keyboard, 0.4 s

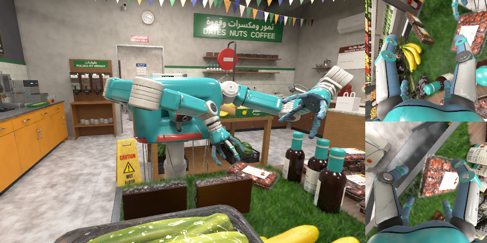R 193 308 707, 44 87 -22, 22 -34 -91, 105, tips 0 -52 124, 66 0 123, 0 66 123, -49 0 124. L 371 118 574, -73 58 -35, -23 27 94, 126, tips 0 73 123, 73 0 123, 0 -73 123, -73 0 123. Camera 369, 0 22 98, 100 0 0

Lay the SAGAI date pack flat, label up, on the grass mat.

R> a26 r28 s44 k12 q24 j8 x5 thumb 0 -3 0 index -1 0 0 middle 0 -1 0
